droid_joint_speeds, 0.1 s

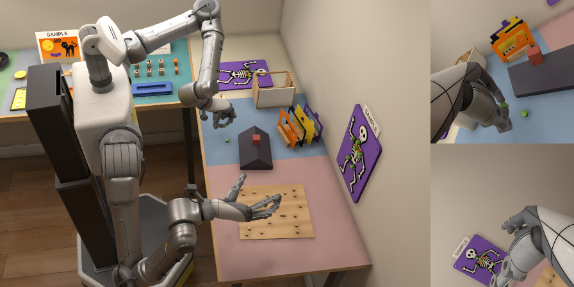R joints -9 26 54 144 -122 60 -93, 434 -405 295, 84 54 3, 54 -84 0, 104, tips 9 -10 133, 25 112 135, 7 113 135, -11 113 131. L joints 95 38 -87 130 -124 97 -55, 457 47 87, 7 1 -100, -98 -20 -7, 1, tips 18 -38 122, 19 -64 123, 7 -47 73, -10 -44 65. Torso joints 633. Base. Camera 148 -1020 1233, 16 64 -75, 97 -25 0

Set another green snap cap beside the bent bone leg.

[0.00, 0.00, 0.00, -0.01, 0.01, -0.01, -0.01, 0.00, 0.000, 0.000, 0.000, 0.000, 0.000, 0.000, 0.000, 0.000, 0.000, 0.000, 0.000, 0.000, 0.06, 0.76, 0.02, 0.14, 0.09, -0.32, -0.46, 1.00, 0.000, 0.000, 0.000, 0.000, 0.000, 0.000, 0.000, 0.000, 0.000, 0.000, 0.000, 0.000, 0.000, 0.000, 0.000, 0.00]
